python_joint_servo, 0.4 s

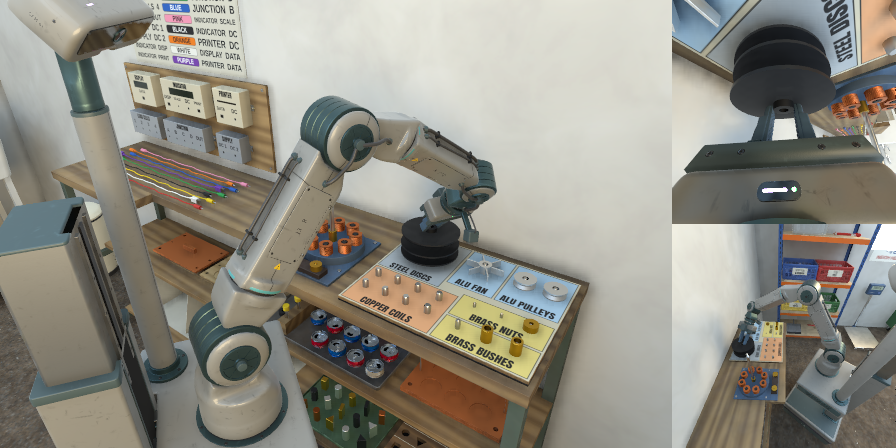R joints -11 29 4 94 46 59 -107, 564 267 98, -6 64 -77, -100 -9 0, 28. Torso joints 371. Base. Camera 78 -622 668, 23 84 -49, 96 -29 -4
arm.servo_j([-0.189, 0.514, 0.065, 1.648, 0.797, 1.027, -1.861])
arm.gripper.move(0.028)
torso.move(0.371)
base.move(0.000, 0.000, 0.000)

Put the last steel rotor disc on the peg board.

arm.servo_j([-0.186, 0.524, 0.069, 1.657, 0.802, 1.014, -1.874])
arm.gripper.move(0.044)
